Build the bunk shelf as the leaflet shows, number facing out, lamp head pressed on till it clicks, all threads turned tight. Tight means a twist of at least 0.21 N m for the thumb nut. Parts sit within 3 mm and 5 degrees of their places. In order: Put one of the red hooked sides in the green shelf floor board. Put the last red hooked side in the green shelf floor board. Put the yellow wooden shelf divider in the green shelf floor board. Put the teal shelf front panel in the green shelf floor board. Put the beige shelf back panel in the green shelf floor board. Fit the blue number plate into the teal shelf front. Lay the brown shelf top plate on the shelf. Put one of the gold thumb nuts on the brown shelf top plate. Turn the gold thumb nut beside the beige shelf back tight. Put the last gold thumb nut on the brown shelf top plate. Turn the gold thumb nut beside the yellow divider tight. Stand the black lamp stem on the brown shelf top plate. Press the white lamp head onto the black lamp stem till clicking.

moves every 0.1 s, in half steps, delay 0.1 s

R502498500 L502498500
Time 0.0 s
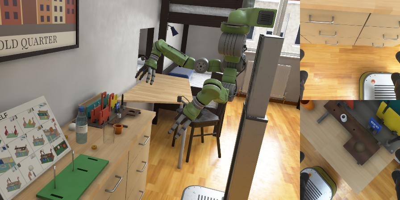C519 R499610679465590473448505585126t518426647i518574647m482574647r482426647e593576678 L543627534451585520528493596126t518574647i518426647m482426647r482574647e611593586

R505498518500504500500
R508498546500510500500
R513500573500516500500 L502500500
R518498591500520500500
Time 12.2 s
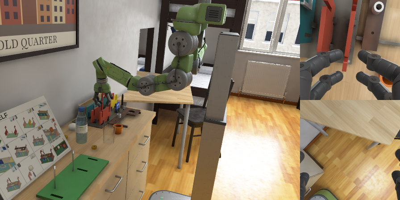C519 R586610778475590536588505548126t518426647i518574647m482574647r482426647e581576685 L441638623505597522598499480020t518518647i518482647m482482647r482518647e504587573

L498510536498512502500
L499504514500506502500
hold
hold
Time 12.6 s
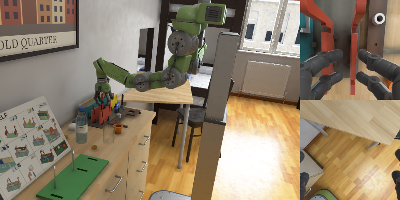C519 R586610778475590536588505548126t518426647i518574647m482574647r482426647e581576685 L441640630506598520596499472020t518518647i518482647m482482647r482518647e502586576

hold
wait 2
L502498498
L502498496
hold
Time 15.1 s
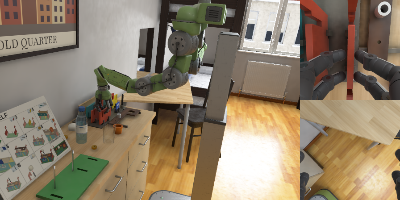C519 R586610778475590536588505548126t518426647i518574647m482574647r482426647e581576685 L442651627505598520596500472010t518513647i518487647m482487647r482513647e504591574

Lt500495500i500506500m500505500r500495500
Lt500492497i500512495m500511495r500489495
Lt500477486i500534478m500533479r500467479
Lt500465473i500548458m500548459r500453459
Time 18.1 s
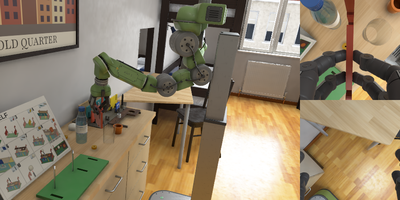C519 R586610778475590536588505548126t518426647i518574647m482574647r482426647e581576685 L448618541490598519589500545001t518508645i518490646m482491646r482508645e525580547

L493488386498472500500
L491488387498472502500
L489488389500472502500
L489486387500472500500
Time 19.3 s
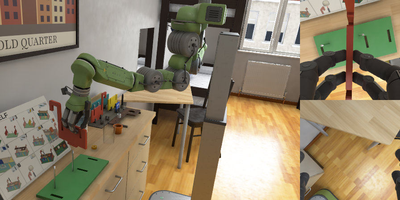C519 R586610778475590536588505548126t518426647i518574647m482574647r482426647e581576685 L436611471481598510548500587001t518508645i518490646m482491646r482508645e503567516

L474532403498472502500
L476556415496472502500
L483582435496478502500
L490596458496484502500
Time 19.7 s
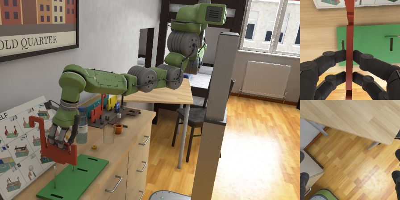C519 R586610778475590536588505548126t518426647i518574647m482574647r482426647e581576685 L432620454480598507533500594001t518508645i518490646m482491646r482508645e498565507

L495604476498490502500
L498600490
L500580498
L500556500
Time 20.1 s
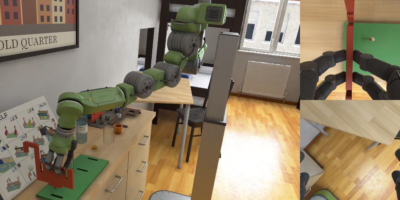C519 R586610778475590536588505548126t518426647i518574647m482574647r482426647e581576685 L430643450480598506527500596001t518508645i518490646m482491646r482508645e495571502

L502530500
L502510502498500502500
hold
hold
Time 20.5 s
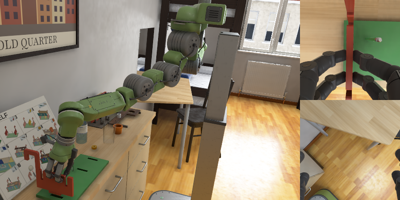C519 R586610778475590537588505548126t518426647i518574647m482574647r482426647e581576685 L430647450479598505527501596001t518508645i518490646m482491646r482508645e495573502

hold
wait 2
L502496502
hold
hold
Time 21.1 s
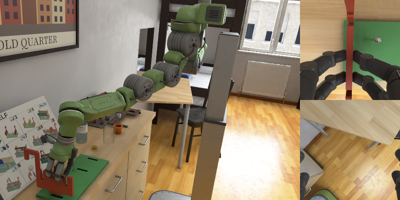C519 R586610778475590537588505548126t518426647i518574647m482574647r482426647e581576685 L430647450479598504527501596001t518508645i518490646m482491646r482508645e496573503

hold
L504500500
L506504500
L508506500498502500500
L508506500i500550451r500452458
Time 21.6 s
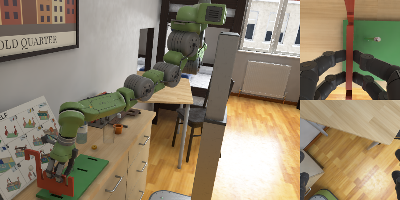C519 R586610778475590537588505548126t518426647i518574647m482574647r482426647e581576685 L431648450479598504528502596001t518508645i518490646m482491646r482508645e496574503

L506506502498500502500
L506506502
L504508502
L502508500
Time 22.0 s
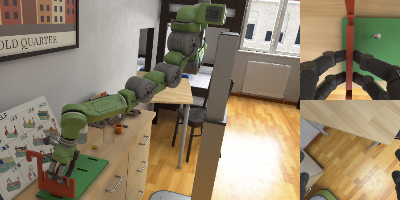C519 R586610778475590536588505548126t518426647i518574647m482574647r482426647e581576685 L432650450478598503528503596001t518508645i518491646m482491646r482508645e497576504

L502508500
L502508500
L502510500
L502510500
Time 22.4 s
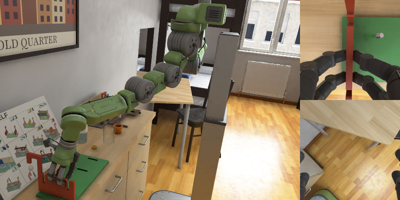C519 R586610778475590536588505548126t518426647i518574647m482574647r482426647e581576685 L432652450478598503528503596001t518508645i518491646m482491645r482508645e497576504

L502506500
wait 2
L502502500t500480489i500532480m500530482r500471483
Lt500499500i500501500m500501500r500499500
Lt500501500i500499500m500499500r500501500
Lt500501500i500499500m500499500r500501500
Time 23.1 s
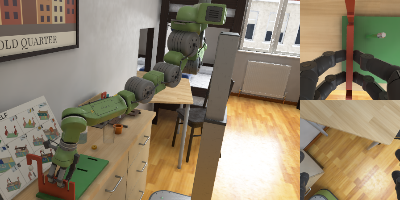C519 R586610778475590536588505548126t518426647i518574647m482574647r482426647e581576685 L432652450478598503528503596004t518510646i518489647m482489646r482510646e497576503

Lt500501499i500499499m500499499r500501499
Lt500502499i500499499m500499499r500501499
Lt500507500i500494500m500494500r500506500
Lt500507501i500494500m500494501r500508501
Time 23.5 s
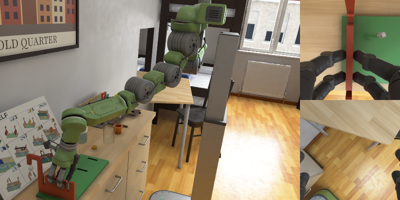C519 R586610778475590536588505548126t518426647i518574647m482574647r482426647e581576685 L432653450478598503528503596008t518511645i518487646m482488646r482512645e497576503

Lr500506501
Lr500502501
L502486500
L502466500
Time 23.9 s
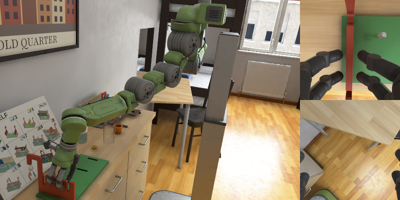C519 R586610778475590536588505548126t518426647i518574647m482574647r482426647e581576685 L432653450478598503528503596020t518518646i518482646m482482647r482518647e497576504

L500452500
L502454502i500501500
L502464500
hold
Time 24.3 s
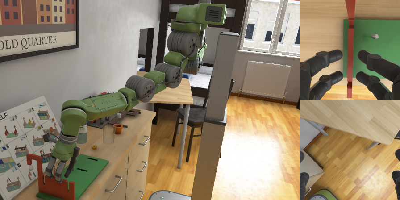C519 R586610778475590537588505548126t518426647i518574647m482574647r482426647e581576685 L432644450478598503528503596020t518518646i518482646m482482647r482518647e498574505

hold
hold
hold
L505488524500506502500
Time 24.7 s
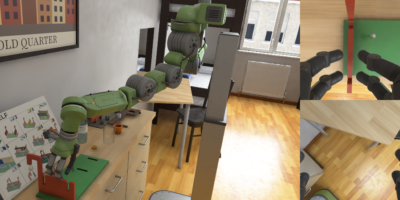C519 R586610778475590536588505548126t518426647i518574647m482574647r482426647e581576685 L432643450478598503528503596020t518518646i518482646m482482647r482518647e498574504

L512476549502514504500
L519466573504520506500
L520460589504524508500
L522458599506526508500
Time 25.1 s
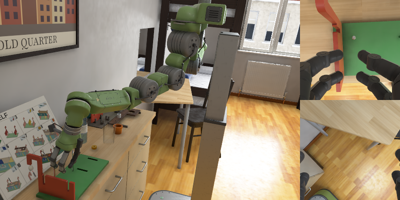C519 R586610778475590537588505548126t518426647i518574647m482574647r482426647e581576685 L434638462475597507538503593020t518518646i518482646m482482647r482518647e505579514

L522456599508526508500
L522458599508526508500e538514552
L520460599508526508500
L518464601508528506500
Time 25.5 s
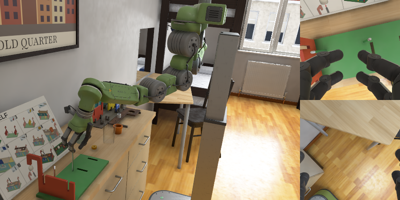C519 R586610778475590537588505548126t518426647i518574647m482574647r482426647e581576685 L438630480471595514552504585020t518518646i518482646m482482647r482518647e511581524

L513466603510528506500
L511472605510528506500
L511474605510528506500
L509478605510528506500
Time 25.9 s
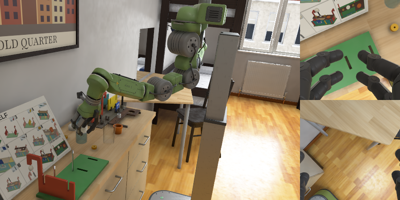C519 R586610778475590537588505548126t518426647i518574647m482574647r482426647e581576685 L441622506470592525569503572020t518518646i518482646m482482647r482518647e520581536

Re500498500 L505482606512528507500e521508531
Re500496500 L503486606512526505500e515514527
L501488606512526505500e515508525
L501488608512528505500e513500523
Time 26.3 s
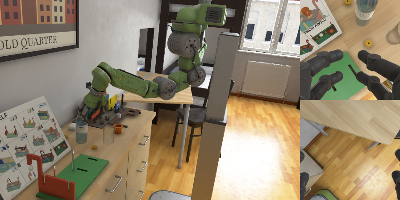C519 R586610778475590536588505548126t518426647i518574647m482574647r482426647e581576685 L442618529472589536582503558020t518518646i518482646m482482647r482518647e524583543

L499492608512528505500
L497496608512528505500
L497498608512528505500
L493500608512526503500
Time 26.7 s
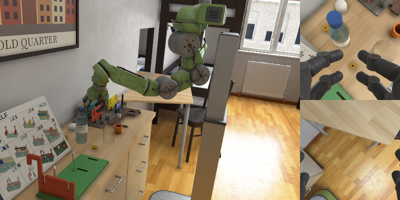C519 R586610778475590536588505548126t518426647i518574647m482574647r482426647e581576685 L441616549476585546590502543020t518518646i518482646m482482647r482518647e526583546

L491504608512526503500
L489506608512526503500
L489510606512526503500
L485514605512526503500
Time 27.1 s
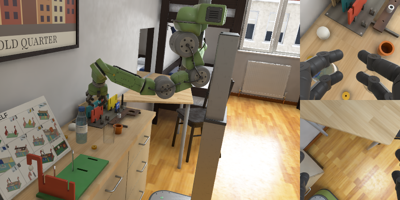C519 R586610778475590536588505548126t518426647i518574647m482574647r482426647e581576685 L440617576486581557597501523020t518518646i518482646m482482647r482518647e522584550

L483518605512526503500
L481520603512526501500
L479524603512526501500
L475528603512526501500
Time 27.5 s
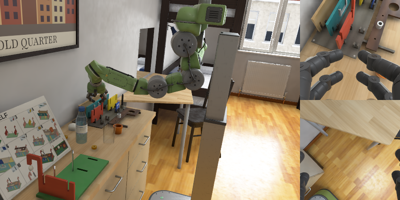C519 R586610778475590536588505548126t518426647i518574647m482574647r482426647e581576685 L437620596496577564600500506020t518518646i518482646m482482647r482518647e515585552

L475532601512526501500
L476536599512526501500
L478542595510526498500
L481558577510522498500
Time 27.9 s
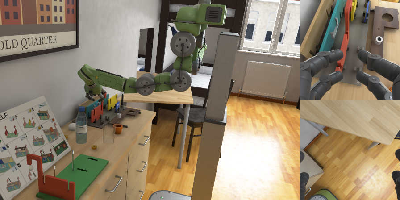C519 R586610778475590536588505548126t518426647i518574647m482574647r482426647e581576685 L432627618510571569599500486020t518518646i518482646m482482647r482518647e502584559

L485572555508518500500
L493568530506510500500
L498552510
L502530498
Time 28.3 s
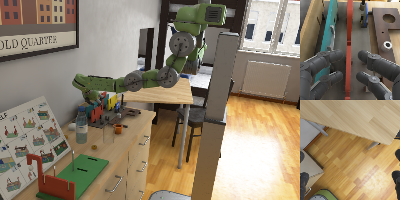C519 R586610778475590536588505548126t518426647i518574647m482574647r482426647e581575684 L429642631521567571596499472020t518518646i518482646m482482647r482518647e489584566

hold
hold
L500498498
Re498490498 L500502498e494484502
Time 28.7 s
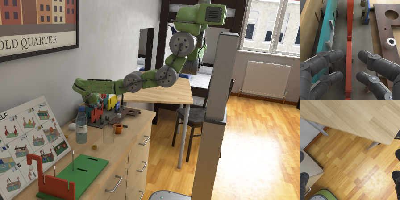C519 R586610778475590536588505548126t518426647i518574647m482574647r482426647e581575684 L429644631520567571596500473020t518518646i518482646m482482647r482518647e489585566

L498518498e488488503
L498536498
L500544498
L498534498
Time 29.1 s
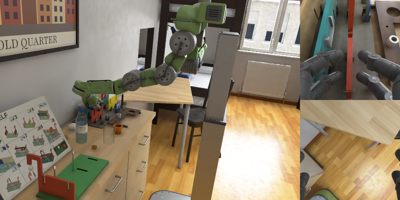C519 R586610778475590536588505548126t518426647i518574647m482574647r482426647e581575684 L429649631521567571596500472020t518518646i518482646m482482647r482518647e487583567

L500520498
hold
hold
L502498498
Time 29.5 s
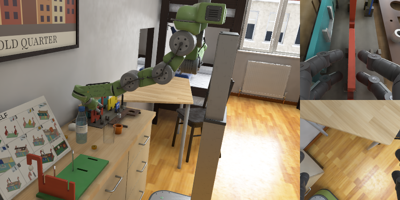C519 R586610778475590536588505548126t518426647i518574647m482574647r482426647e581575684 L428654631520567571596500473020t518518646i518482646m482482647r482518647e485584567

hold
L502500498500502500500
Lt500495500i500504500m500505500r500495500
L500498498
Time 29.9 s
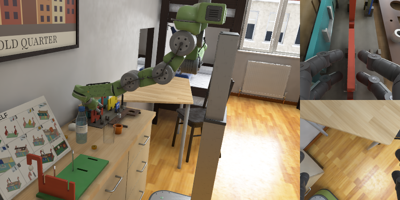C519 R586610778475590536588505548126t518426647i518574647m482574647r482426647e581575684 L429654631521567571596500472020t518518646i518482646m482482647r482518647e485584567

Lt500495500i500504500m500505500r500494500
Lt500495500i500504500m500505500r500494500
Lt500495500i500504500m500505500r500494500
Lt500495500i500504500m500505500r500497499
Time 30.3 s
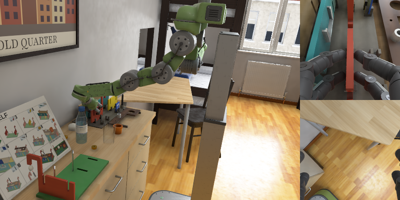C519 R586610778475590536588505548126t518426647i518574647m482574647r482426647e581575684 L428654631521567571596500472009t518512646i518487646m482487647r482512647e485584567

Lt500499500i500501500m500502499r500497499
Lt500485492i500523488m500524487r500475486
Lt500471480i500542470m500542468r500457468
Lt500462470i500550454m500551453r500448451
Lt500464471i500549455m500550454r500449453
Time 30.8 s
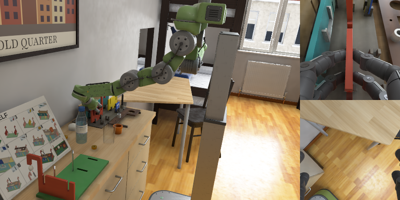C519 R586610778475590536588505548126t518426647i518574647m482574647r482426647e581575684 L428654631521567571596500472002t519508645i518489646m482491646r482509646e485584567

Lt500465473r500450454
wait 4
L500498496
hold
hold
hold
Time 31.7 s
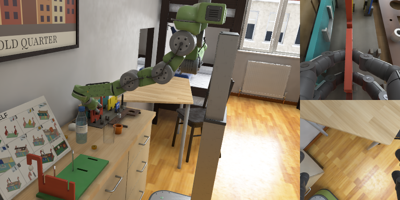C519 R586610778475590536588505548126t518426647i518574647m482574647r482426647e581575684 L428654631521567571596500472001t519507645i518489645m482491645r482508646e485583567

L502474496
L500448494500498502500
L495428482500494502500
L490420463500488500500
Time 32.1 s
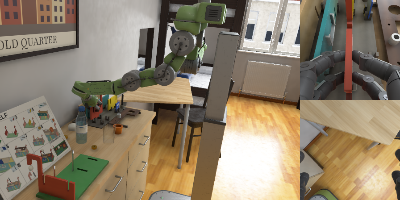C519 R586610778475590536588505548126t518426647i518574647m482574647r482426647e581575684 L428645630519568571597501474001t519507645i518489645m482491645r482508646e488583566

L479430437500482498500
L470450417500476498500
L464460404502474500500
L462462402502474500500
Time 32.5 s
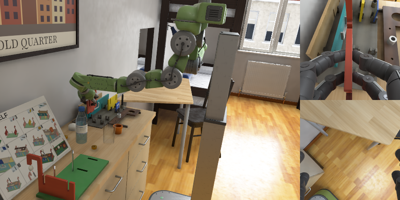C519 R586610778475590536588505548126t518426647i518574647m482574647r482426647e581575684 L422634617509568573599500488001t519507645i518489645m482491645r482508646e492582560

L462464404500474500500
L466466412498476500500
L475472431498480500500
L482480451500486500500
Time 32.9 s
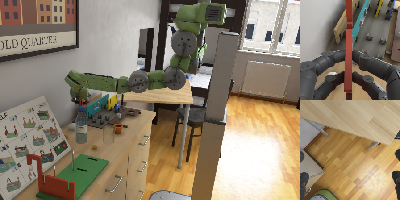C519 R586610778475590536588505548126t518426647i518574647m482574647r482426647e581575684 L414626597495568573600500507001t519507645i518489645m482491645r482508646e494580552

L491490474
L498496490500498500500
hold
hold
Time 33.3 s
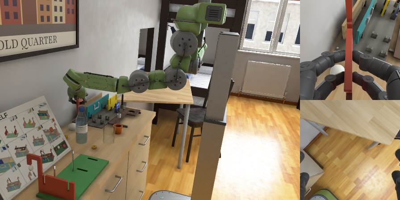C519 R586610778475590536588505548126t518426647i518574647m482574647r482426647e581575684 L412625593492568573599500511001t519507645i518489645m482491645r482508646e494579550

hold
hold
B500497500
B499488500
B499475500
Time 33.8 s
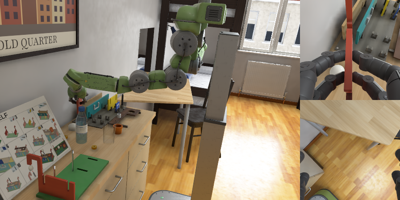C519 R586609779475590537588505548126t518426647i518574647m482574647r482426647e581575686 L412625594492568573599500511001t519507645i518489645m482491645r482508646e495579552

B498462500
B498453500
B497449501
Lt500466474i500550454r500451455 B497449501
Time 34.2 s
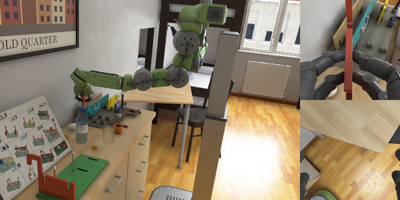C519 R593610798475590536588505548126t518426647i518574647m482574647r482426647e587575704 L419625612491568573599500511001t519507645i518489645m482491645r482508646e501579569

B498452500
B498460500
B499471500
B499484500
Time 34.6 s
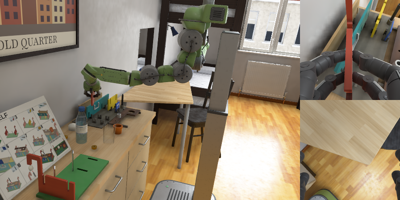C519 R598610815475590536587505548126t518426647i518574647m482574647r482426647e593575720 L425624629491568573599501511001t519507645i518489645m482491645r482508646e507579585

hold
hold
hold
hold
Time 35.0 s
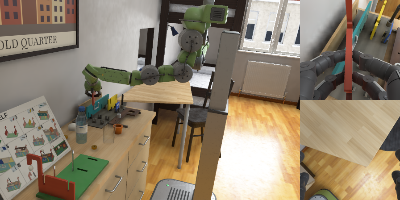C519 R598609814475590537587505548126t518426647i518574647m482574647r482426647e593575721 L425625629491568573599500511001t519507645i518489645m482491645r482508646e507579586

hold
hold
hold
hold
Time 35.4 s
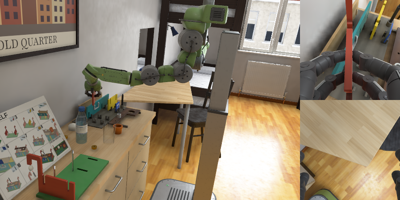C519 R599610815475590536587505548126t518426647i518574647m482574647r482426647e593575721 L425625630491568573599500511001t519507645i518489645m482491645r482508646e507579587

hold
hold
L515492477500494500500
L530486453500486500500
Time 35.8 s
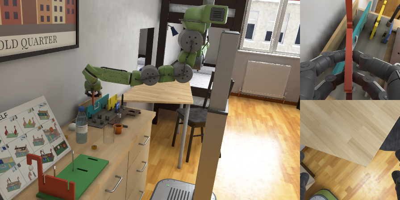C519 R599610815475590536587505548126t518426647i518574647m482574647r482426647e593575721 L426624628490568573599500513001t519507645i518489645m482491645r482508646e509580586

L545480432502478500500
L554474416502474500500
L556474409502472500500
L554478404500470500500
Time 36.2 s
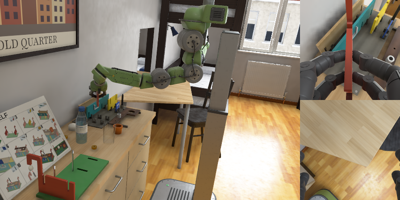C519 R599610815475590536587505548126t518426647i518574647m482574647r482426647e593575721 L434620614478568570596501529001t519507645i518489645m482491645r482508646e521582583

L549484400500470500500
L543486398500472500500e554510494
L539490398502472500500
L537492396502470498500
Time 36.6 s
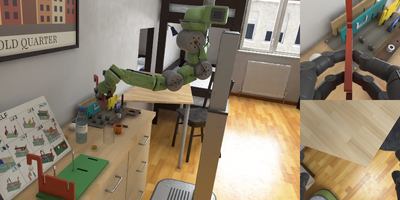C519 R599610815475590536587505548126t518426647i518574647m482574647r482426647e593575721 L444616593463567564587501549001t519507645i518489645m482491645r482508646e536583582

L531494393500470500500
L529498391500472500500
L525504391500472500500
L521508391500470500500
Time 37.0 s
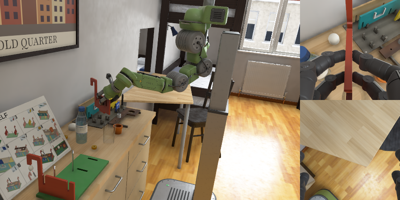C519 R599610815475590536587505548126t518426647i518574647m482574647r482426647e593575722 L451616568449567554573501568001t519507645i518489645m482491645r482508646e543583580

L515510391500470500500
L511512390500470500500
L505516390500470500500
L501520390498468500500r500451456
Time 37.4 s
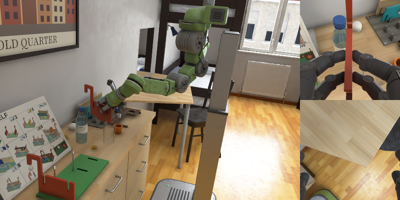C519 R599610815475590536587505548126t518426647i518574647m482574647r482426647e593575722 L453617547439566544559501581001t519507645i518489645m482491645r482508646e543584577

L497530394498468500500
L495542400498470500500
L494562414500470500500
L495580430500470500500
